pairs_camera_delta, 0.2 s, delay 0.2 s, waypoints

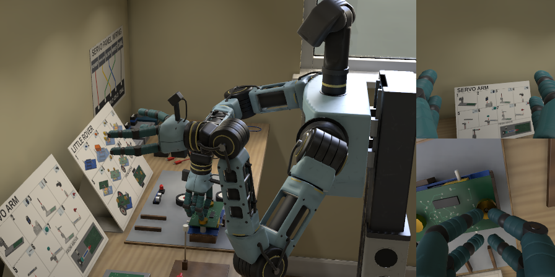R -31 211 1858, -8 91 40, -38 34 -86, 4, tips 19 -10 131, 19 10 132, -19 10 131, -19 -10 131. L -162 -16 1368, -93 -7 37, 37 -37 85, 112, tips 19 66 131, 19 -66 131, -19 -66 131, -19 66 131. Base. Camera 980, 0 -93 -37

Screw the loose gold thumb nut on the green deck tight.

R: position x=+3 y=+7 z=-17 rotation rx=+0.0 ry=-59.4 rz=-23.6 grip=+1 thumb thumb_x=+0 thumb_y=-1 thumb_z=+1 index index_x=+0 index_y=+1 index_z=+0 middle middle_x=+0 middle_y=+0 middle_z=+0 | L: position x=+0 y=+0 z=+0 rotation rx=+0.0 ry=+0.0 rz=+0.1
